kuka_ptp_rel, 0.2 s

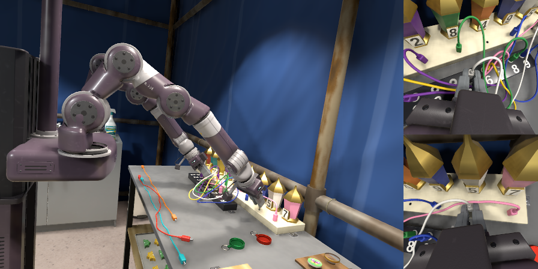R joints 8 31 77 26 75 16 -91, 647 -209 893, 67 18 -72, 25 -97 -1, 11. L joints -7 14 97 28 96 16 -114, 575 61 894, 62 -35 -70, -51 -86 -1, 11. Torso joints 744. Base. Camera 81 -902 1223, 40 91 -12, 91 -39 12

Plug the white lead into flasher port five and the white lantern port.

R: PTP_REL {A1 -0.01, A2 0.80, A3 0.27, A4 -0.98, A5 0.34, A6 -0.03, A7 -0.34}
R: GRIP(0.0)
L: PTP_REL {A1 0.01, A2 0.96, A3 0.07, A4 -0.65, A5 1.33, A6 0.05, A7 -1.40}
L: GRIP(0.3)
